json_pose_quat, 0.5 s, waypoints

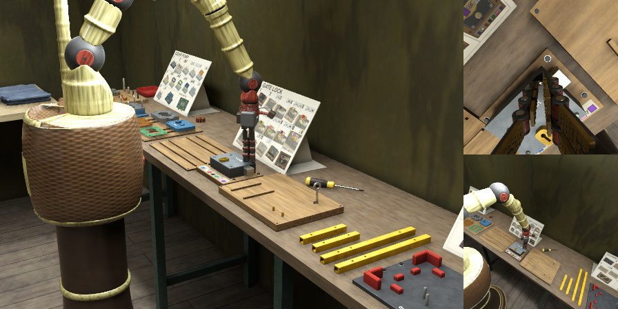R 590 -17 75, 0 0 -100, -48 -88 0, 7. Base. Camera -19 -1983 801, 25 91 -33, 96 -27 -1
{"arm": {"position": [0.590, -0.017, 0.075], "rotation": [0.001, -0.969, 0.245, 0.002], "gripper": 0.007}, "base": [0.000, 0.000, 0.000]}

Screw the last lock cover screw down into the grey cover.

{"arm": {"position": [0.590, -0.017, 0.073], "gripper": 0.000}}
